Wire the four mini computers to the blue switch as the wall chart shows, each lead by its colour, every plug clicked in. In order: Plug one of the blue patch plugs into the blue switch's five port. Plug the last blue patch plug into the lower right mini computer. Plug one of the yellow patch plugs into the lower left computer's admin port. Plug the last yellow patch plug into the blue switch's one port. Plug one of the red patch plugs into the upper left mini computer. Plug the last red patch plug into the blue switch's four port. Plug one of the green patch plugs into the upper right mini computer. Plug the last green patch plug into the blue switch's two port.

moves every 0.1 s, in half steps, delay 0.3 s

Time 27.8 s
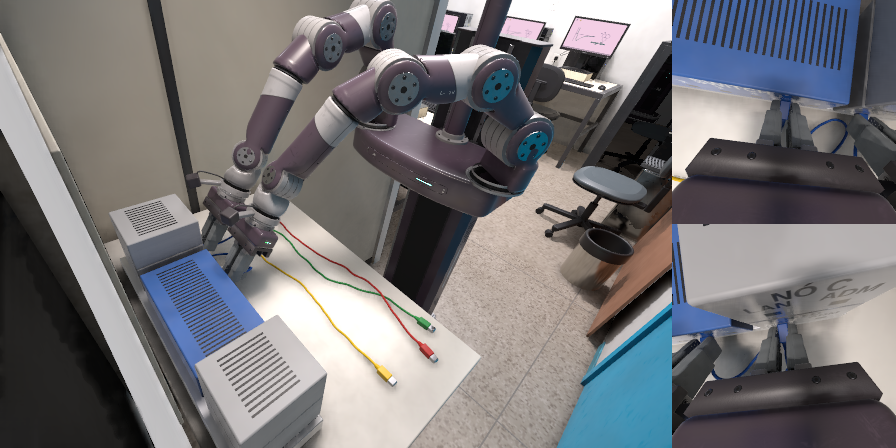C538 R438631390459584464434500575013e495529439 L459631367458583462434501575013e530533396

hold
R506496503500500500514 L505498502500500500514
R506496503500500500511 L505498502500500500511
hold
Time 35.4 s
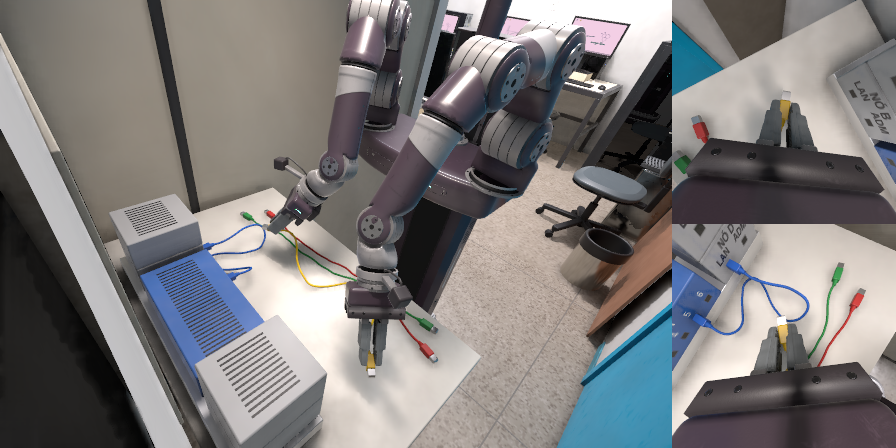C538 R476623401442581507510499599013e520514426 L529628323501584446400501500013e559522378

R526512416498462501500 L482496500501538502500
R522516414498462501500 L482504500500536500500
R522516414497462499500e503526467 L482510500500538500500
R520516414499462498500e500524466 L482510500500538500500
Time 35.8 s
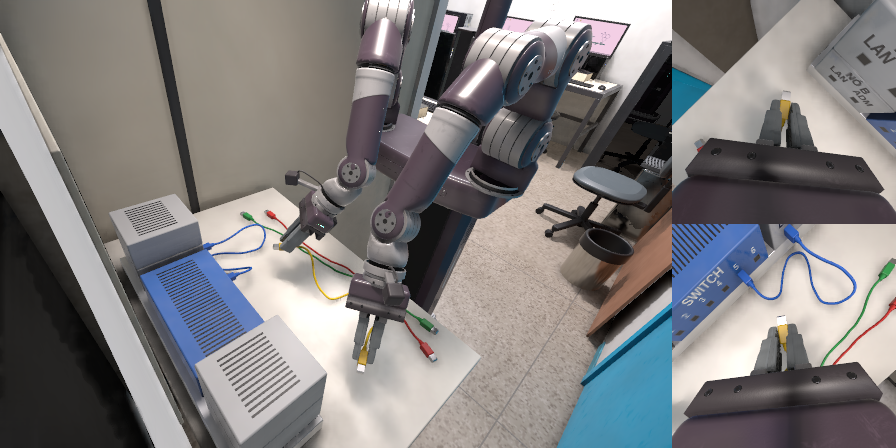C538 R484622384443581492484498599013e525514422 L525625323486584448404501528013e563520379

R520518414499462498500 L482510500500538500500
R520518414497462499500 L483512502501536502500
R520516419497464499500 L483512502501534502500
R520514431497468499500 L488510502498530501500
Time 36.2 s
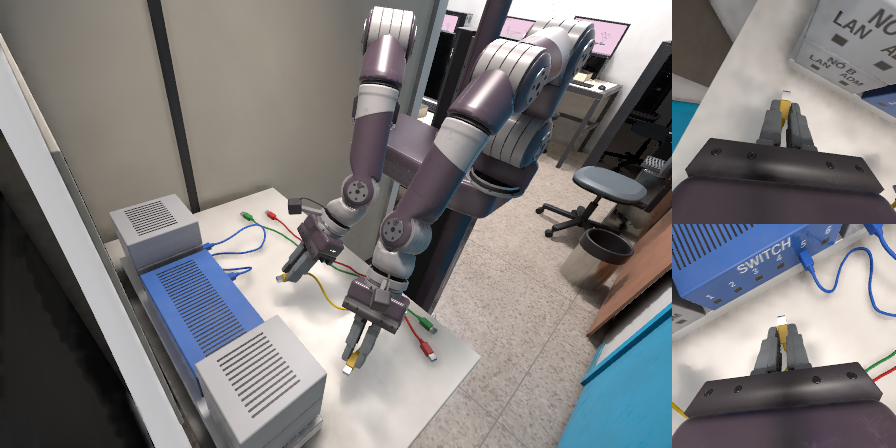C538 R488626365447582477457498590013e527520416 L521628323472585455416501554013e567523378

R515510447497476499500 L490506503498524501500
R506504472497486499500 L495502503500514500500
L497498504
R499498503
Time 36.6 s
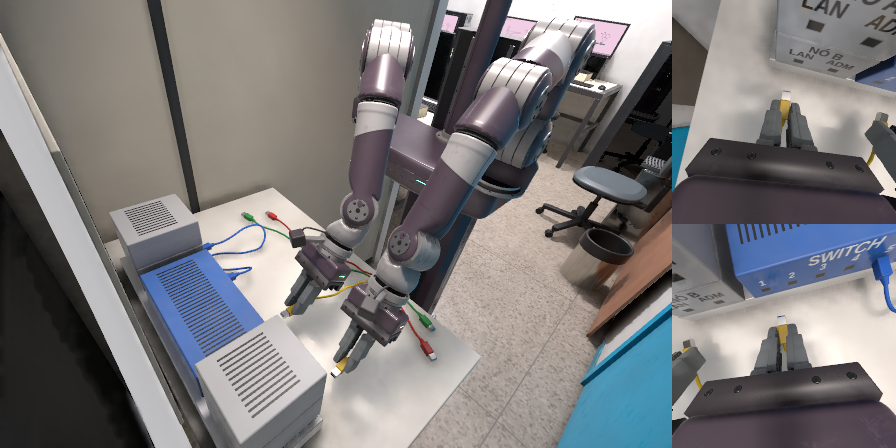C538 R492630348455582465437498577013e527527410 L518631323462585463431501572013e570528377

hold
hold
hold
hold
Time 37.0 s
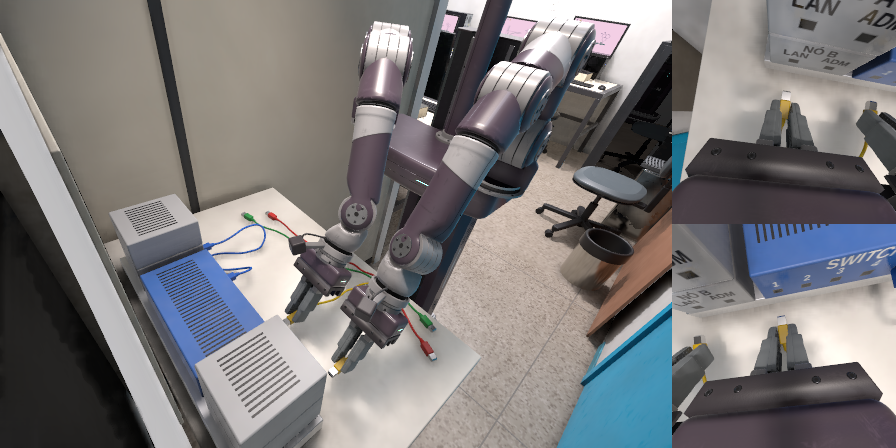C538 R492631346456582462434499575013e526528409 L517631323460585464434501575013e571529377

L500498504
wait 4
R489498492
R477496483
R475498479
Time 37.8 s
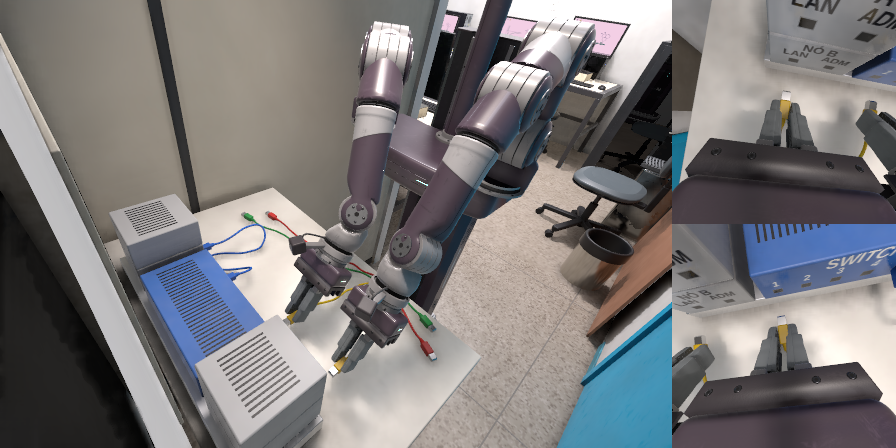C538 R492631346456582462434499575013e526528409 L517631323461585464434501575013e571529377

R477498483
R482496487
R485496490
R488498490
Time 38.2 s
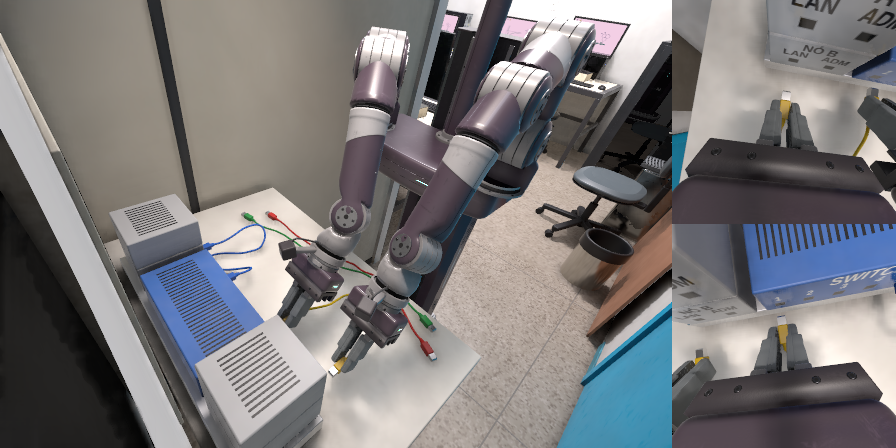C538 R488631342457582463434499575013e524530408 L517631323461585464434501575013e571529377

R489498492
R490498494
R491498491
R488498490
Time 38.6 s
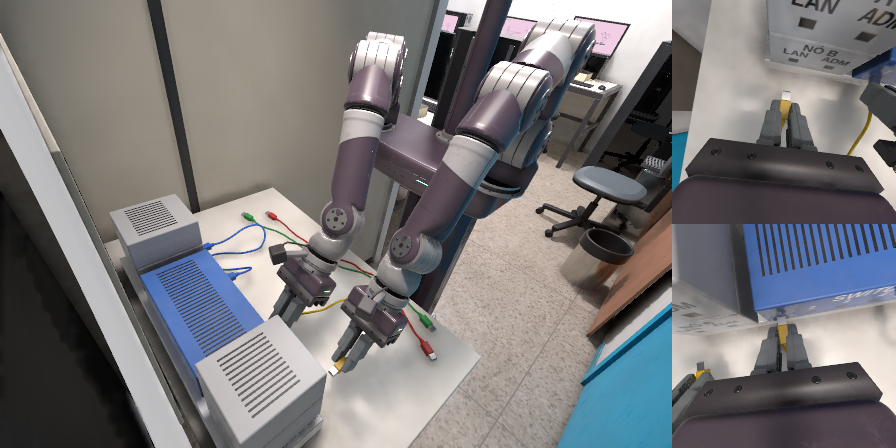C538 R485631340456582463434499575013e522532407 L517631323461585464434501575013e571529377

R488498490
R487498489
R486498487
hold
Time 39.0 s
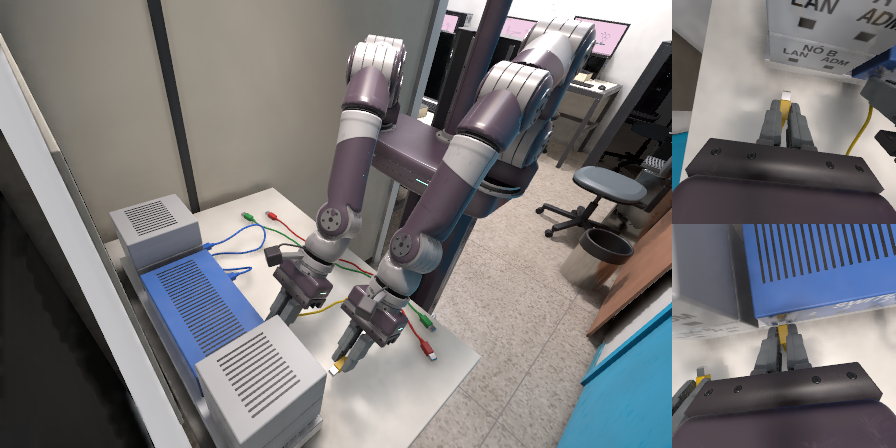C538 R483631339457582463434499575013e521533406 L517631323460585464434501575013e571529377

hold
R495498496
R500498500
R504498503
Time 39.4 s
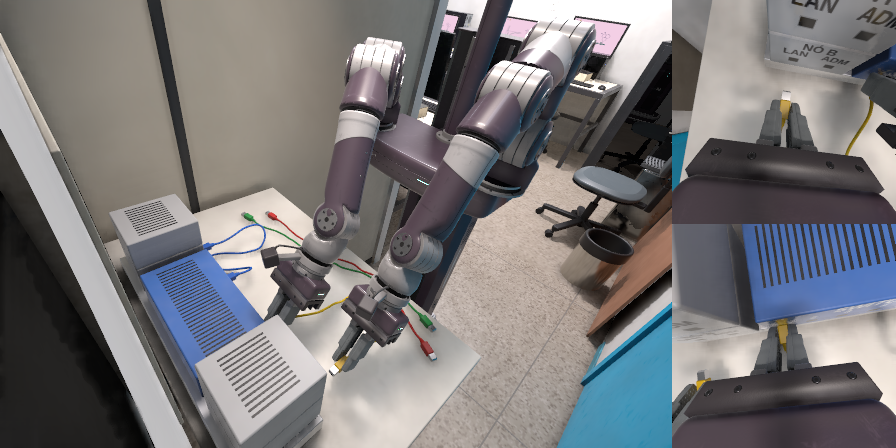C538 R482631338457582463434499575013e520533406 L518631323460585464434501575013e571529377

R505498504
hold
R505498504
R505498504500500500500
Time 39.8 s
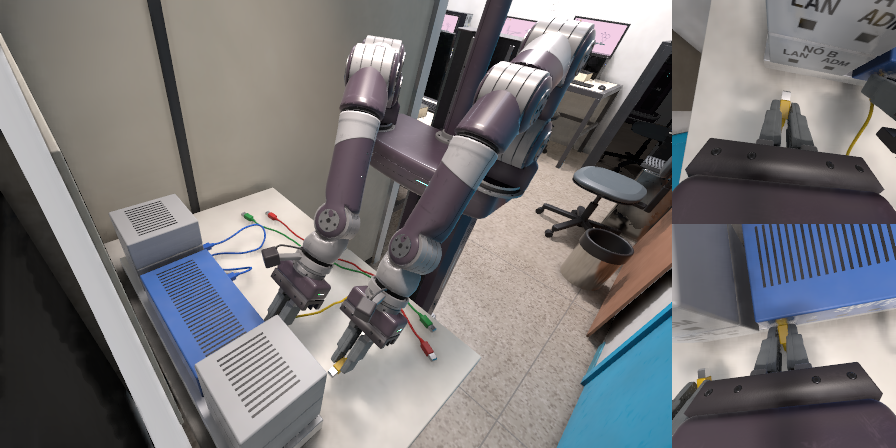C538 R483631338456582463434499575013e521533406 L517631323461585465434501575013e571529377

hold
R502498504
hold
hold
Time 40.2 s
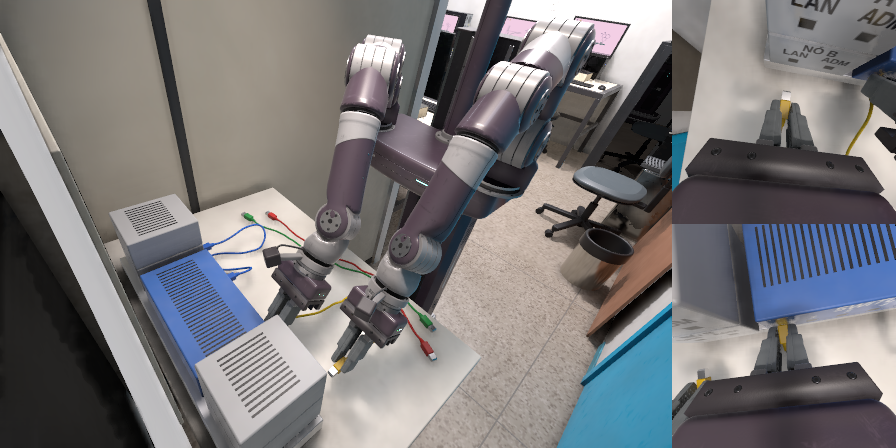C538 R483631338456581463434499575013e521533406 L517631323461585464434501575013e571529377

hold
R501498502
hold
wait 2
R501498502498500501515
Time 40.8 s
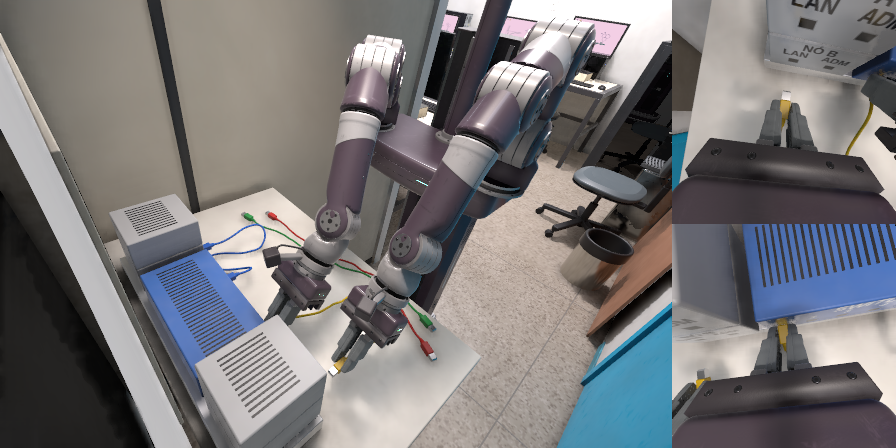C538 R483631338456582463434499575013e521533406 L517631323461585464434501575013e571529377

R501498502500500500511
hold
R504490507
R509480513
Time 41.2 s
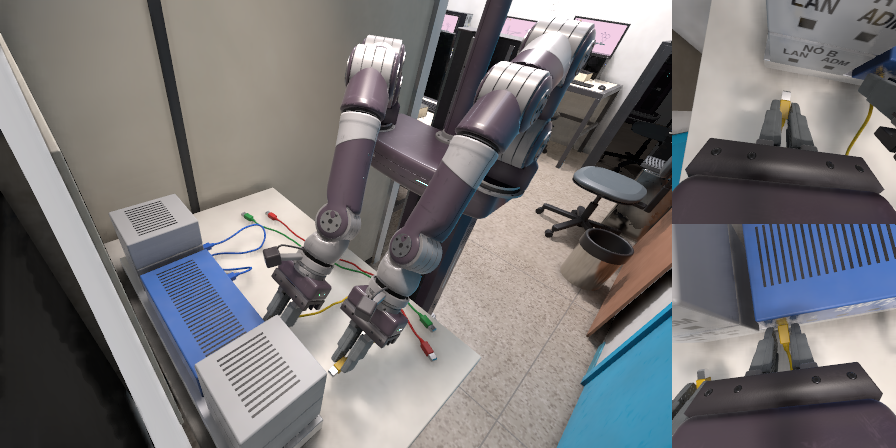C538 R483631338456581462434499575029e521533406 L517631323461585464434501575013e571529377

R509464522500504500500
R503454532500508500500
R493450547500516500500 L498498505
R480450560500524500500 L493498508
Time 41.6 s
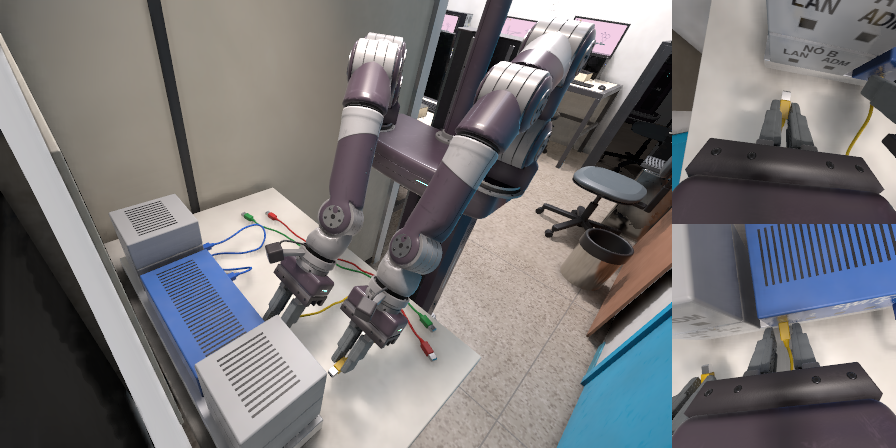C538 R484628339456582463434499575024e522531407 L517631323461585464434501575013e571529377

R469458573502530499500 L483498516
R462468577502532499500 L476498522
R456478580500532500500 L469496528
R452484580501532502500 L466496529
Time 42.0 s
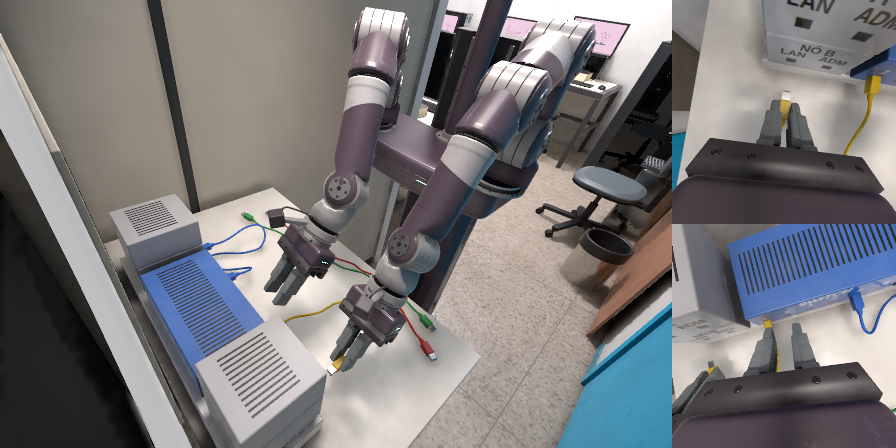C538 R482618349451581468445499583024e522520412 L516631324461585464434501575013e570529377

R458490570503528501500 L469498528
R467494558502522499500 L475498525501500502500
R479496538500514500500 L483496516
R492496518501508502500
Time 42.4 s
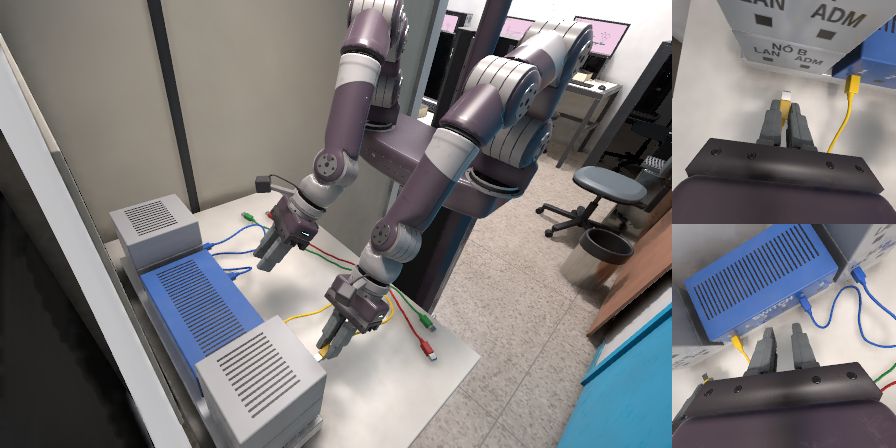C538 R473613365445581480465499594024e520513418 L510631329461585464434501575013e566528379

R498498505
hold
hold
hold
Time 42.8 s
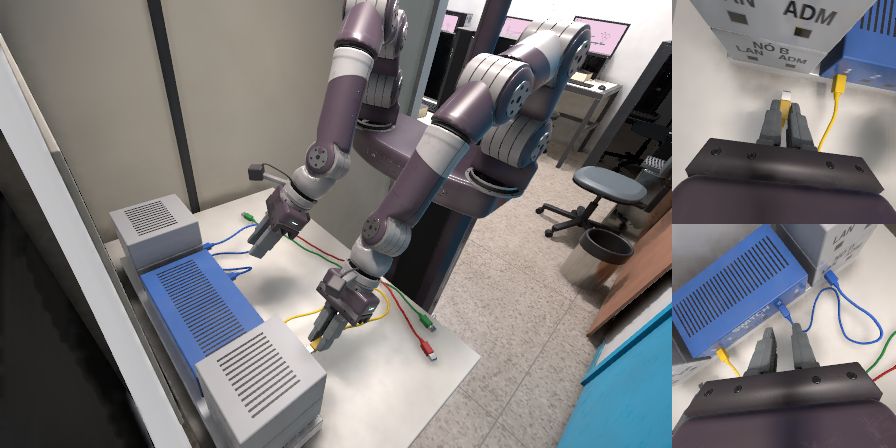C538 R469613371444581485473499596024e518511420 L507631332460585464434500575013e564528380

L490498494
L480498484
L475498479
L478498480
L484496486
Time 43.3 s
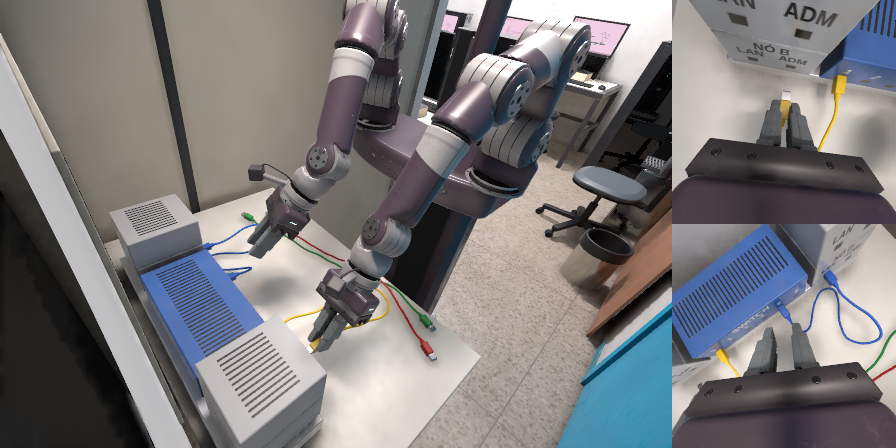C538 R469613372444581485473499596024e518511420 L506631331460585465434500575013e563528379

R502498504 L485496490
L489496492
L492498493
L492498493
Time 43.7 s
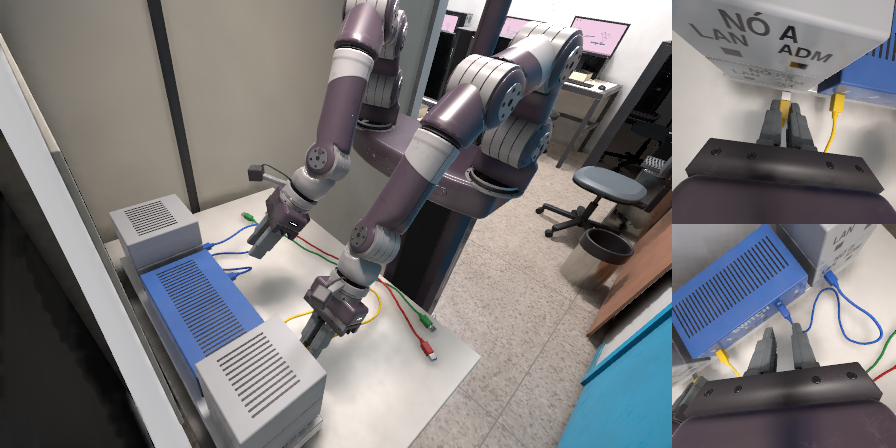C538 R469613371444581485473499596024e518511420 L501631327460585465434500575013e558528375

L490498494
L489498492
L488498490
L485498490
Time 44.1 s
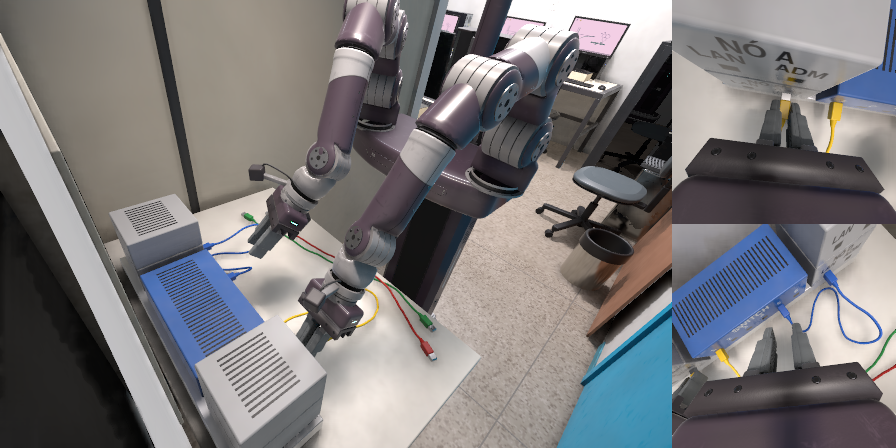C538 R470613372444581485473499596024e518511420 L499631325460585465434500575013e556528373

L484498488
hold
hold
L496498497
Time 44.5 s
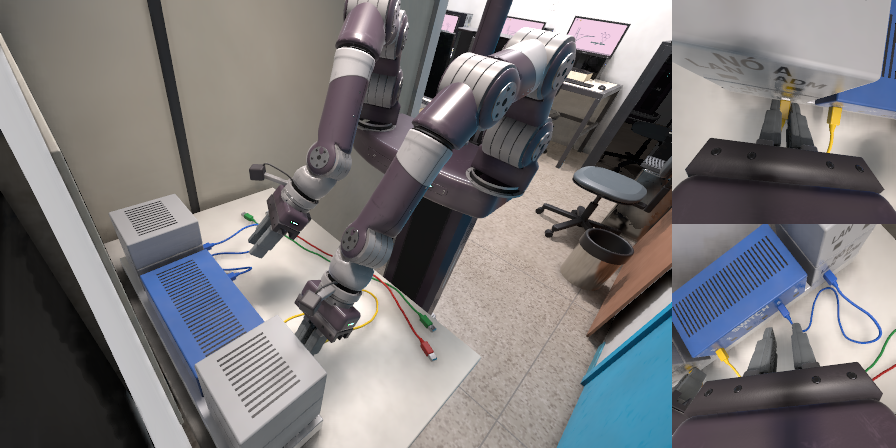C538 R470613372444581485473499596024e518511420 L498631324461585465434500575013e554527371

L501498502
L503498505
L504498507
hold
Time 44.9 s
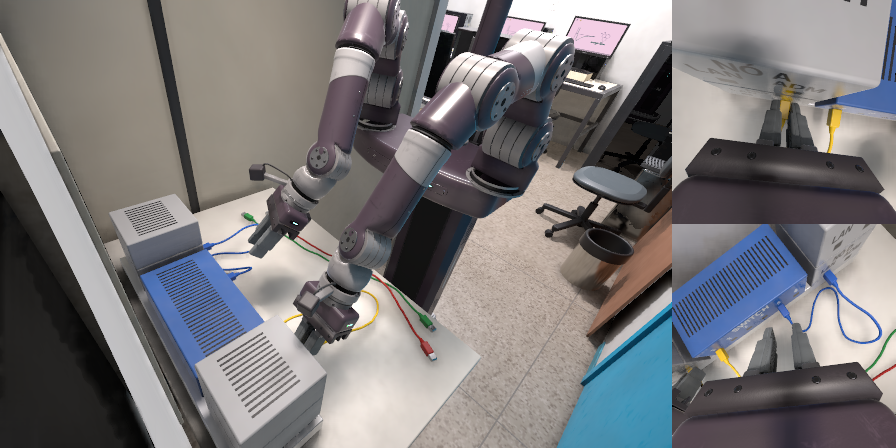C538 R470613372444581485473499596024e518511420 L498631324461585465434500575013e554527371

L504498507
hold
hold
L502498504500500500500
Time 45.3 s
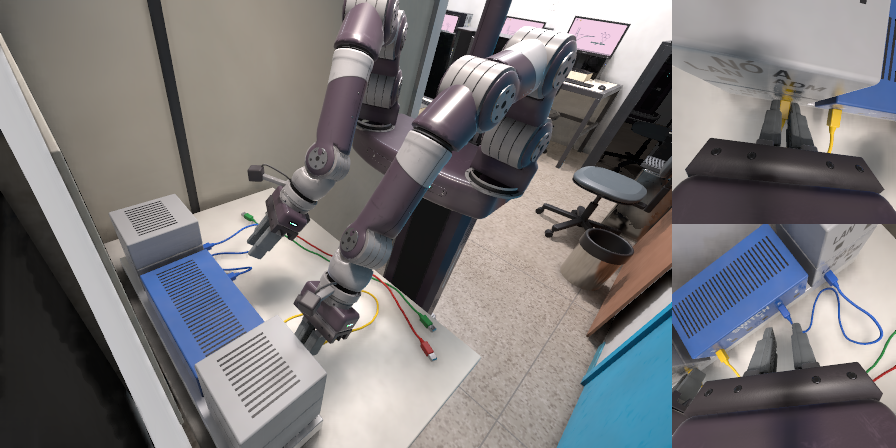C538 R469613371444581485473499596024e518511420 L498631324460584464434500575013e555528372

hold
hold
hold
L501498502
hold
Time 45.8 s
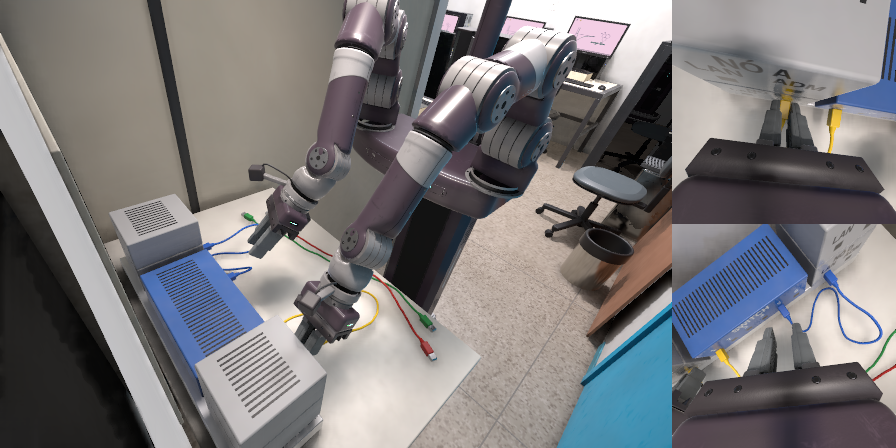C538 R470613372444581485473499596024e518511420 L498631324460584464434500575013e555528372

hold
hold
L501498502500500500514
L501498502500500500511
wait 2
